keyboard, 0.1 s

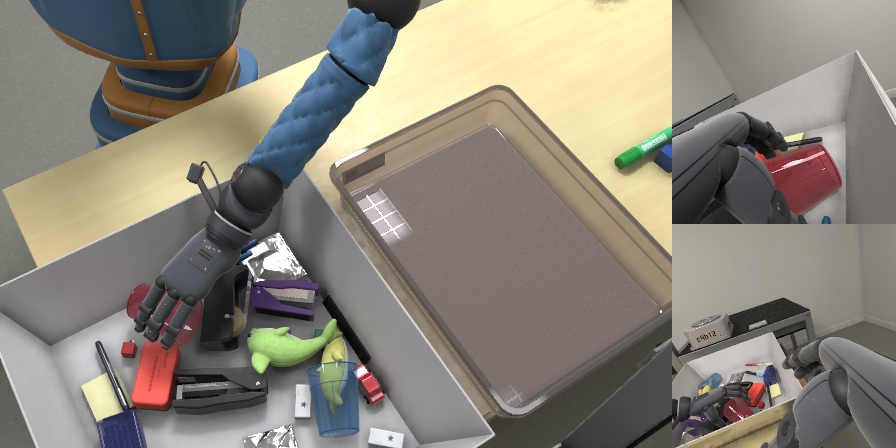R -495 722 585, 80 59 -6, -3 -6 -100, 96, tips 17 -13 122, 29 106 124, 6 107 125, -18 107 121. L -214 958 440, -36 91 -22, 42 37 83, 82, tips 17 2 124, 28 -96 125, 6 -96 125, -17 -97 121. Camera 998, 2 85 52, 100 -3 0

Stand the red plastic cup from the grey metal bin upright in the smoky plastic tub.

L> f1
